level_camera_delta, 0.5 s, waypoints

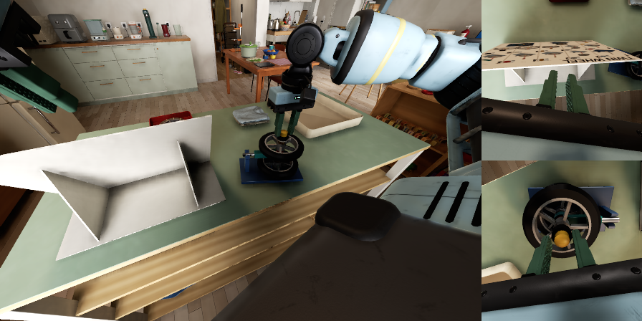R 128 259 406, -1 100 0, -96 -1 -28, 32. L -239 85 202, -7 85 52, 99 0 12, 15. Base. Camera 429, 0 68 73, 100 0 0

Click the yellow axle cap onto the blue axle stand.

R501485500500500500506 L500500500 B500500500
